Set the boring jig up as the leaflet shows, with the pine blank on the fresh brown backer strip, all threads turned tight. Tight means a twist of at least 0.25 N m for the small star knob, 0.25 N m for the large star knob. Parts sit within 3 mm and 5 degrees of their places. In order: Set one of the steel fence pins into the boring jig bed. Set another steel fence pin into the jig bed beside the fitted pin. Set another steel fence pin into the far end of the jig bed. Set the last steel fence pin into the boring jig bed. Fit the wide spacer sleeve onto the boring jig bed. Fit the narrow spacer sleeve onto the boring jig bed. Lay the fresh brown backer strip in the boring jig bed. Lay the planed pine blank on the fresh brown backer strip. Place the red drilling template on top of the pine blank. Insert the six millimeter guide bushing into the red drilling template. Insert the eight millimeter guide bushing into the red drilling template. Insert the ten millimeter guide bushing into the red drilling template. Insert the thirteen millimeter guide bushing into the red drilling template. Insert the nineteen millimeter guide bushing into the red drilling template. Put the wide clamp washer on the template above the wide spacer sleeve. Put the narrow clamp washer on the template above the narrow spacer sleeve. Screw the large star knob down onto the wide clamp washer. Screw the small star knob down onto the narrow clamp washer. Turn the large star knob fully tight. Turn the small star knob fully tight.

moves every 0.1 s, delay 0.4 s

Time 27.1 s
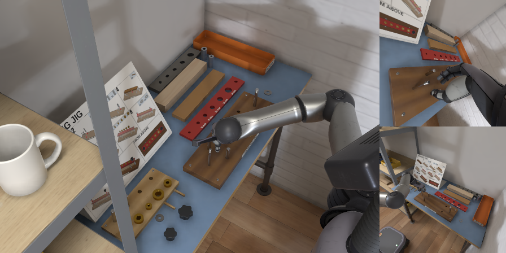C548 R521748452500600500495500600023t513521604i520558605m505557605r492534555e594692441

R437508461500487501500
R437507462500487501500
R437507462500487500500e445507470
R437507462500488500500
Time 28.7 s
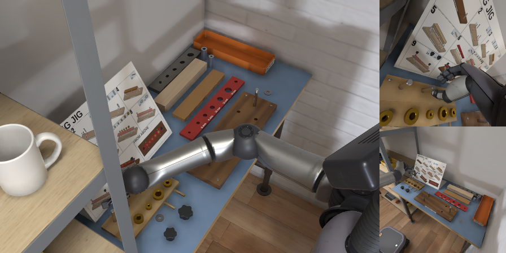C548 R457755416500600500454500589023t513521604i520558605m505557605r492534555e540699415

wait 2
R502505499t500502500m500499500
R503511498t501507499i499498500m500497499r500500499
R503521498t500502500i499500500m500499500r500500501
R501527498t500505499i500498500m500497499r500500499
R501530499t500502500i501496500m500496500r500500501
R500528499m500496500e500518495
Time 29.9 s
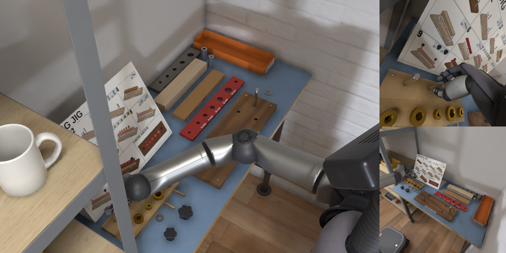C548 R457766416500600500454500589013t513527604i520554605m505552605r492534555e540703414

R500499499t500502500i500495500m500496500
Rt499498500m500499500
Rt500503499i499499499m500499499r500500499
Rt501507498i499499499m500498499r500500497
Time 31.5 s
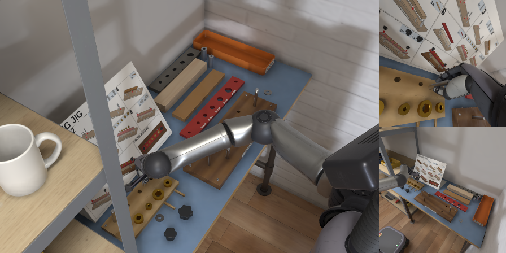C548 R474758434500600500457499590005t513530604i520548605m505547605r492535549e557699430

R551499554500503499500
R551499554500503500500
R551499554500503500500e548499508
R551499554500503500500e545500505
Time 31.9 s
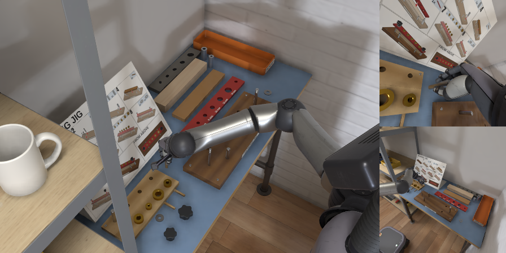C548 R491758451500600500460500591005t513530604i520548605m505547605r492536548e575697438

R551499554500503500500e543502502
R550499554500503500500
R550499554500503500500
R550499554501503500500
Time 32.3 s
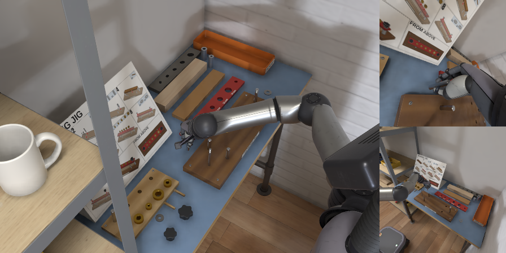C548 R507758469500600500462500593005t513530604i520548605m505547605r492536548e590696441

R551499554501503500500
R551499554501503500500
R551499554500503500500
R550499554500503500500
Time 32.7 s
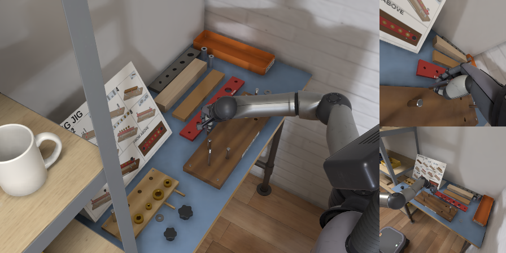C548 R524758486500600500466500594005t513530604i520548605m505547605r492536548e602696441

R544502547
R533508535501502500500
R521511522
hold
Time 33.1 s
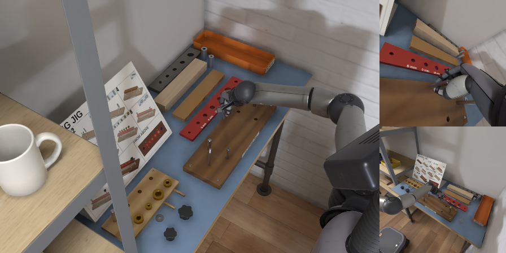C548 R540758504500600500469500595005t513530604i520548605m505547605r492536548e609696440

hold
hold
hold
hold
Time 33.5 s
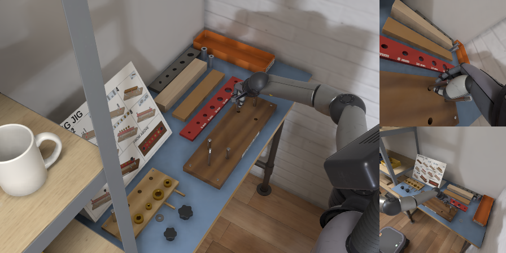C548 R549761514500600500470500595005t513530604i520548605m505547605r492536548e608696440

hold
R499499498
hold
R499499498
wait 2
R500501498
R501502497
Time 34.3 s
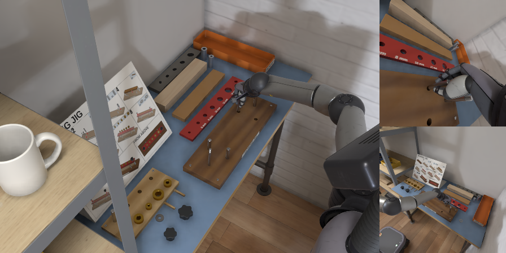C548 R549762514500600500470500595005t513530604i520548605m505547605r492536548e608697440

R501503498
R501503499
R501503501
R501503501
R500503500
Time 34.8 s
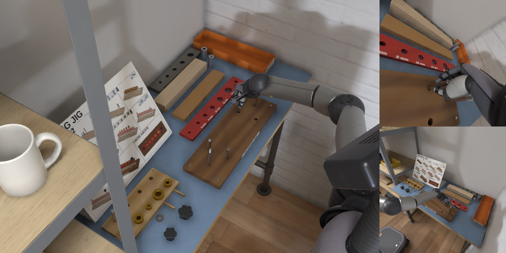C548 R549762513500600500470500595005t513530604i520548605m505547605r492536548e608697440

R500503499
hold
hold
hold
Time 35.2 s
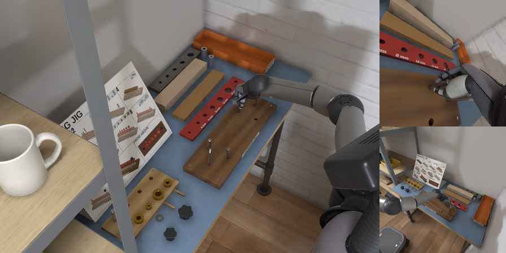C548 R550764514500600500470500595005t513530604i520548605m505547605r492536548e608697440

Rt499506498m500498499
hold
hold
hold
hold
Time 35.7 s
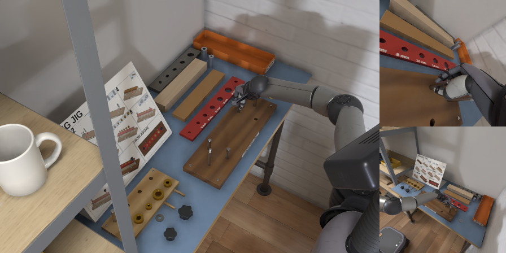C548 R550765514500600500470500595005t513530604i520548605m505547605r492536548e607697440

hold
hold
R500503499
R499508499
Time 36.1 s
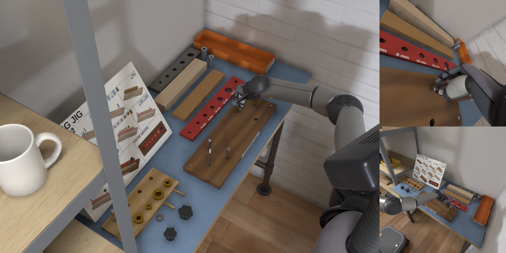C548 R550765514500600500470500595005t512530604i520548605m505547605r492536548e607697440

R499510498
R499509498t501506498i500497499m499497499
R499505498
hold
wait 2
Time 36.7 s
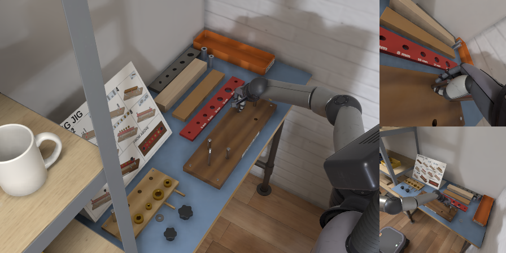C548 R550768514500600500470500595005t512530604i520548605m505547605r492536548e606698440

Rt501504499i499498499
R500498499t500501500i500499500m500499500
Rt500499500i500501500m500501500
R500496499t500498500i500502500m500503500
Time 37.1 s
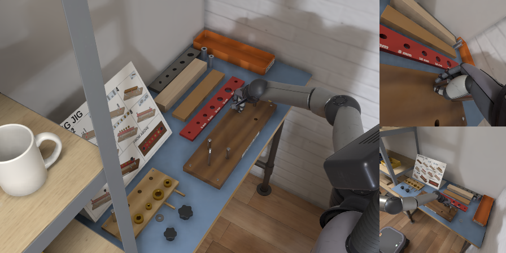C548 R550768514500600500470500595004t513530604i520548605m504547605r492536548e606698440

R500486499t500497500i500503500m500504500
R499473498t500496500i500504500m500505500
R494458493500498500500t500494500i500507500m500508500r500499503
R488451485500496500500r500498505
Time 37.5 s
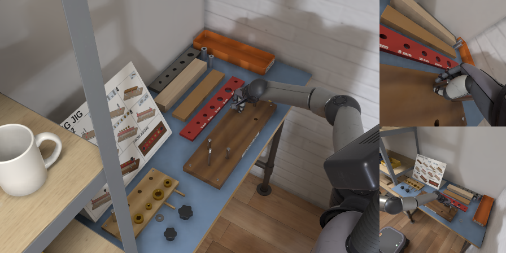C548 R550768514500600500470500595008t513529604i520549605m504549605r492536548e606698440

R476460471500493500500t500496500m501504500r500498505
R465476458500489500500r500499504
R456490449500487500500
R452497446500486500500
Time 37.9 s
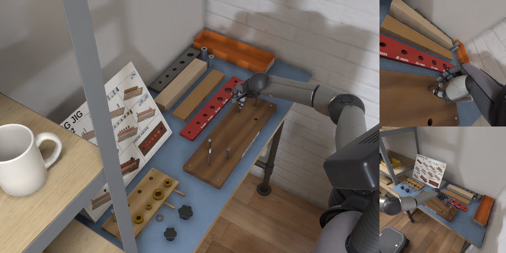C548 R548758512500600500469500595020t512523604i520556605m505556605r492535551e609696440

R452500444500485500500r500500501
R452501444499485500500
R452501444499485500500
R452500444499485500500
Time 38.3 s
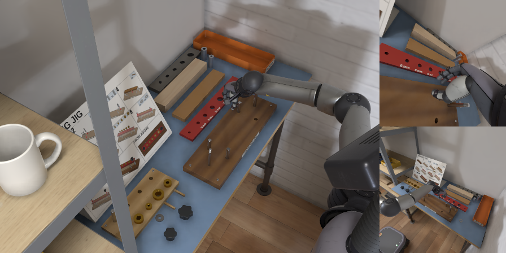C548 R535752498500600501457499590023t512521604i520557605m505558605r492533555e610695440

R452500444500485500500
R452500444500485500500
R452501444500485500500
R452500444500485500500
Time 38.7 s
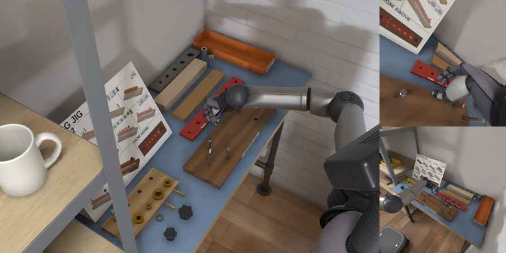C548 R520752481500600500443500582023t512521604i520557605m505558605r492533555e605694441

R452500444500485500500
R452500444500486500500
R452500444500486500500
R452500444500486500500
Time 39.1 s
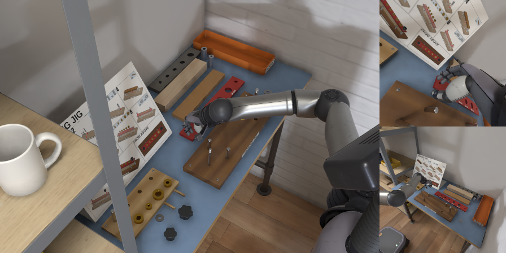C548 R504752463500600500430500571023t512521604i520557605m505558605r492533555e595693441

R452500444500485500500
R452500444500485500500
R452501444500485500500
R452501444500485501500
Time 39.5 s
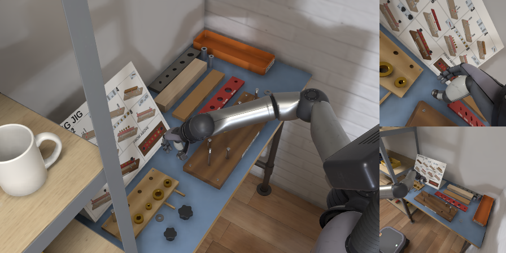C548 R488753446500600500419500559023t512521604i520557605m505558605r492533555e581692440

R453500444500485501500
R453500444500486501500
R453500444500486500500
R455501446500486500500
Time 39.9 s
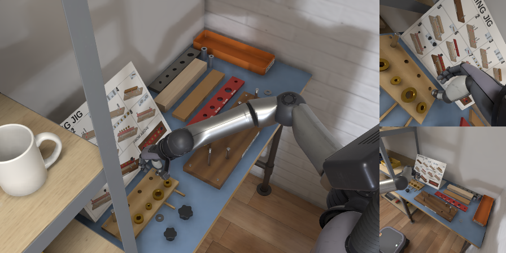C548 R472753429500600500411500545024t512521604i520557605m505558605r492533555e565691435

R462503455500488500500
R472506466500491501500
R484506480500495501500
hold
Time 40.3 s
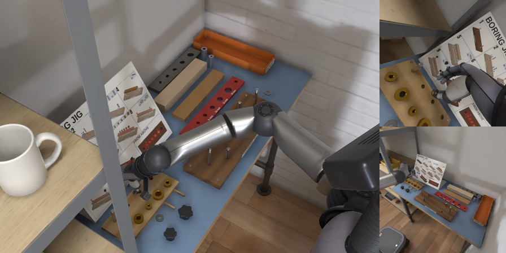C548 R457754411501600500405500530024t512521604i520557605m505558605r492533555e549691425

hold
hold
hold
R501505499t500501500i499498500m500499500
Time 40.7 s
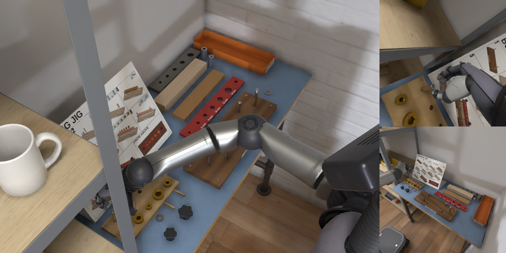C548 R449756403500600500403500522024t512521604i520557605m505558605r492533555e542693418

R502511499t501505499i499496499m500497499r500501498
R502521499t500501500i500499500m500499500r500501500
R501527499t500504499i500498499m500497499r500500499
R501530499t500502501i500496500m500496500r500500501
R501527499
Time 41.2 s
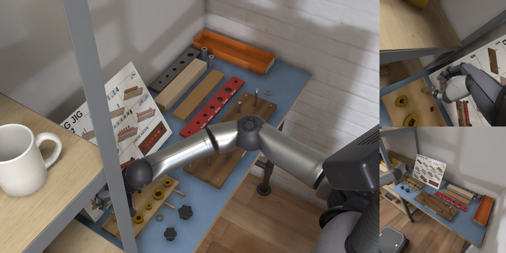C548 R449756403500600500402500522022t512522604i520556605m505557605r492534555e542694418

R501518499t500502501m500496501r500500501
Rt500504500i500496500m500496500
Rt500505500m500495500
Rt500505500i500496500m500495500
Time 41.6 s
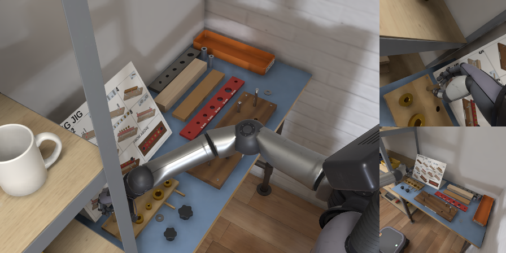C548 R449765403500600500402500522015t513525604i520552605m505553605r492534555e541698417

Rt500499500i500496500m499500500
Ri500496500m500501499
Rt500506498i500499499m500497498
Rt500508498m500496499r500500498
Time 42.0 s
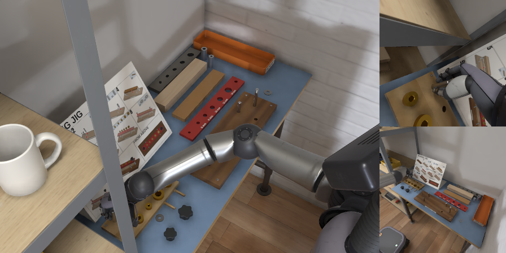C548 R449769403500600500402500522007t513529605i520548605m506549605r492534555e541700416

R501492499t500506499
R501480499i499499499r500500497
R506469505500502500500
R516465514500507500500r500500498
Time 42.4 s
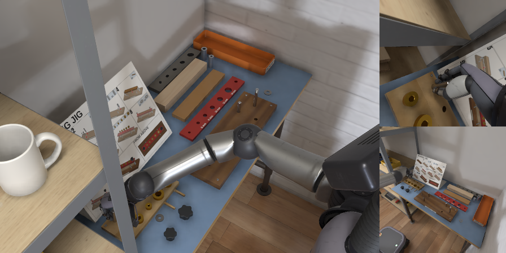C548 R449769403500600500402500522006t513529604i520546605m505548605r492534555e541700416

R529469525500513500500t500506498m500495498r500501498
R541478536500518500500i500498500e536483533
R549485543500521500500t500507498r500501498e540489534
R552490546500523500500e546491533
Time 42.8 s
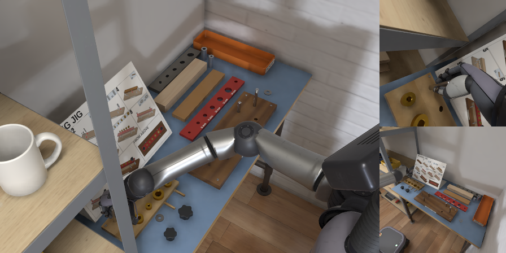C548 R450763404500600500403500523005t513530605i519547604m505548606r492534552e543695419

R553491546500523500500r500500498e545494529
R553492546500523499500m499494497
R553492546500523499500
R554492546500523499500
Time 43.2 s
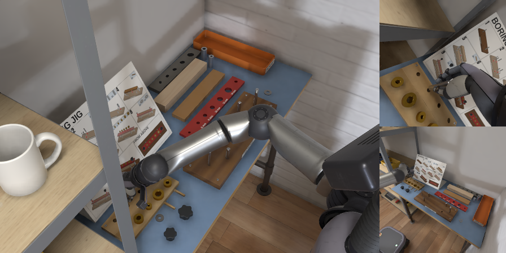C548 R463756415500600500409500541005t513530605i520547605m505548606r492535550e556690429

R553492546500523500500
R553492546500523500500
R553492546501524500500
R553492546501524499500
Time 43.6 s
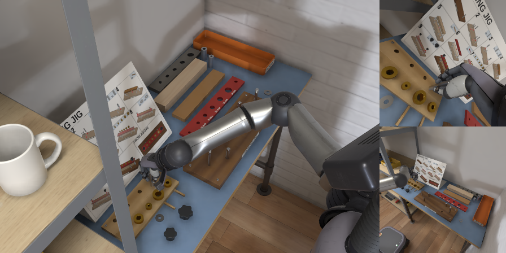C548 R480754430500600500423500563004t513530605i520546605m505548605r492535548e571689437

R553492546500523499500e546507506
R553492546500523499500
R551492545500523500500
R548493542500521500500
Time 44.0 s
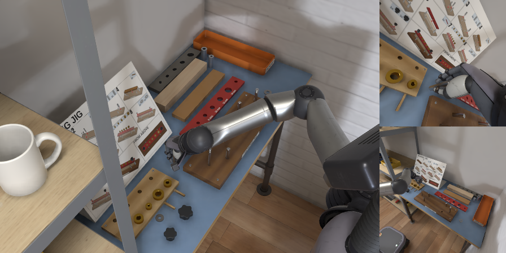C548 R497751445499600500442500581004t513530605i520546605m505548605r492535548e586688441

R545495539500520500500
R543500537500518499500
R543504538501519499500
R546509541501520499500
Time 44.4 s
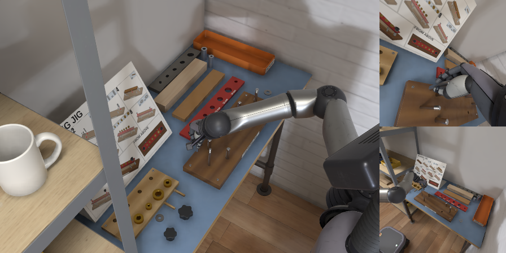C548 R514749460500600500465500594004t513530605i520546605m505548605r492535548e599691441

R549510544501522500500
R551512545500523500500
R552512545500523500500
R552512546500523500500
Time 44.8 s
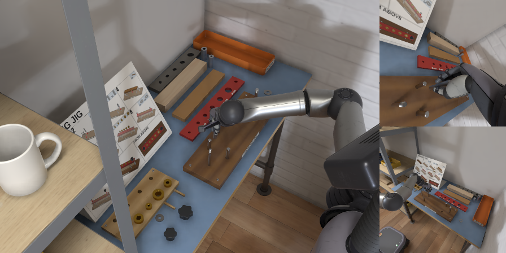C548 R529749473500600500485500599004t513530605i520546605m505548605r492535548e608692440

R551512545500523500500
R551512545501523500500t499507498i500499500
R544513538501520499500
R532516528501514499500
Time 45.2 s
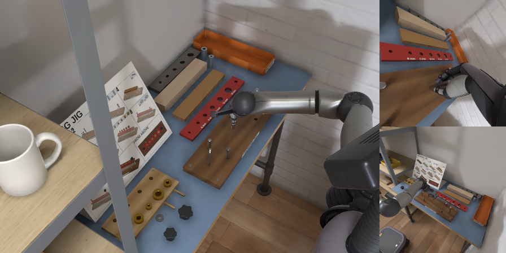C548 R545753487500600500510500599004t513530605i520546605m505548605r492535548e614694439

R519515516500508499500
R509510507
R503504502
hold
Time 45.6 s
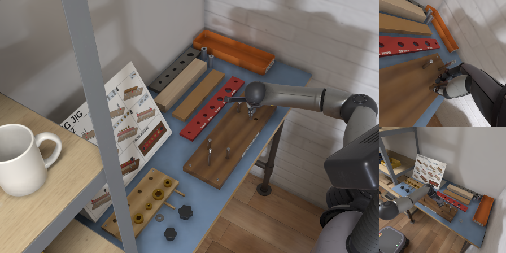C548 R561758501500600500534500594004t513530605i520547605m504548605r492535548e615695438

R500500499501500500500
hold
hold
hold
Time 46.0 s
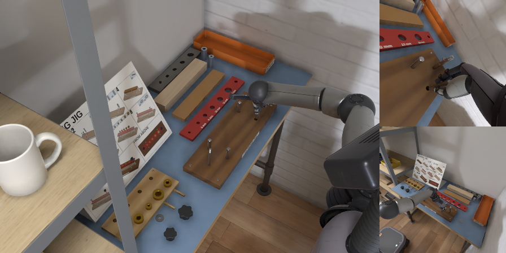C548 R565761504500600500538500592004t513530605i520546605m504548605r492535548e614695439

R497500498
R495502498
R496503498
R498504499
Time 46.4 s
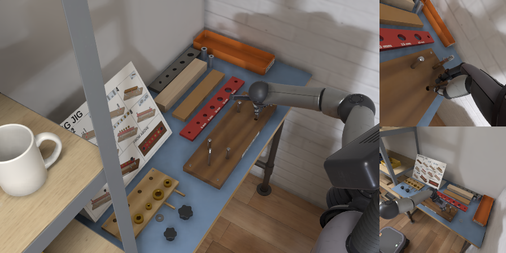C548 R565762504500600500538500592004t513530605i520546605m504548605r492535548e614695439

R501503500
R502503500
R501502500
R500503499t498507498
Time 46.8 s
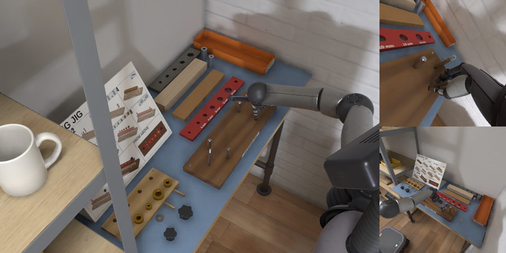C548 R564763504500600500538500592004t513530605i520546605m504548605r492535548e613695439

hold
hold
hold
hold
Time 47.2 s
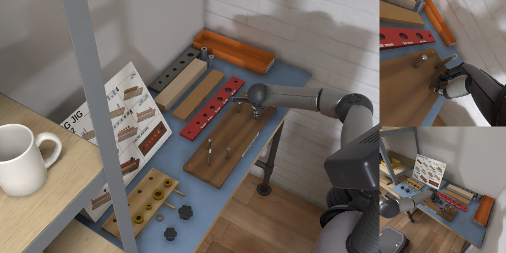C548 R564764505500600500538500592004t513530605i520546605m504548605r492535548e613695439

R500504499
R500508499
R500510499
R500509498
hold
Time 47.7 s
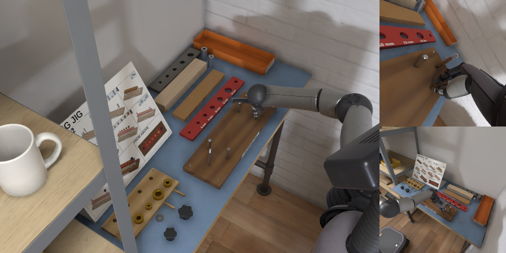C548 R564764504500600500538500592004t512530605i520546605m504548605r492535548e612695439

R500502499
hold
hold
hold
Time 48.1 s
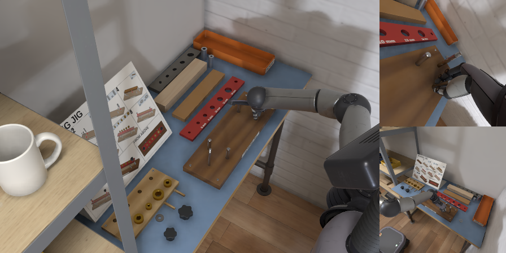C548 R564768504500600500538500592004t512530605i520546605m504548605r492535548e611695439

Rt499503499m500497499
R500498499t500501500i500500501m500499500
Rt500498500i500502500m500501500
R500496499t500497500i500503500m500503500
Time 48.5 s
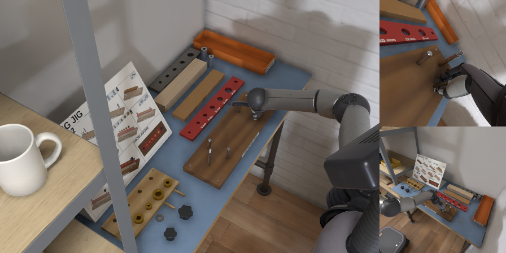C548 R564768504500600500538500592004t512530605i520546605m504548605r492535548e611695439

R500486499t500496499i500504499m500504499
R499473498t500493500i500509500m500508500r500499502
R495460497500499500500i500508500r500499504
R489454495500497500500r500499505
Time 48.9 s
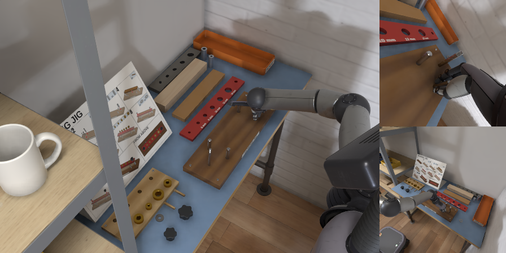C548 R564768504500600500538500592008t512528605i520548605m505550606r492535548e611695439

R475463490500491500500i500503500m501502500r500500504
R460477486500484500500r500500503
R447490482500478500500
R440498480500476500500
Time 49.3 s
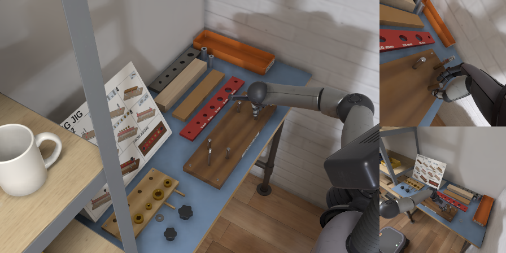C548 R563758504500600500538500593023t512521605i520556605m505557606r492534552e614695439

R437501479500475500500e471496506
R437502478500475500500e468497505
R437502478500475500500e467497503
R437502478500475500500e465497502
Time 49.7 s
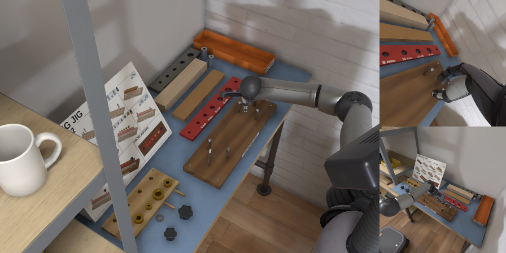C548 R548752500500600500518500598024t512521605i520558605m505558606r492534555e610693440

R438502479500475501500
R440503479500476501500
R450506483500480501500
R463508486500485500500
